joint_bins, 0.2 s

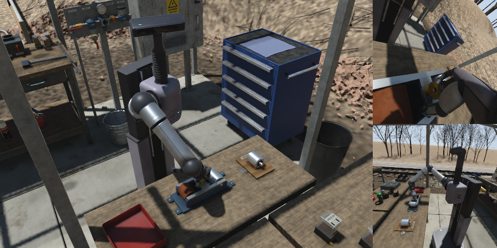R joints 137 25 4 91 13 -62 -126, 463 -181 927, 1 0 -100, -26 96 0, 19, tips 14 17 91, 14 60 92, 5 37 53, -9 36 47. Torso joints 745. Base. Camera 1052 -827 1870, -58 56 -59, 72 69 -4

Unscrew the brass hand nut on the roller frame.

111 116 143 103 96 88 83 13 128 128 128 128 128 128 128 128 128 128 128 128 128 128 128 128
